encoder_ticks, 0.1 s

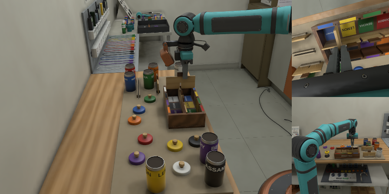R joints 9 2 93 0 85 -27, 673 -97 1003, 0 0 -100, -31 95 0, 4. Camera 497 961 1466, 29 -84 -47, -95 -30 -5
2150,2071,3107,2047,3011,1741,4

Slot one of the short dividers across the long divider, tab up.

2150,2071,3116,2047,3001,1740,0
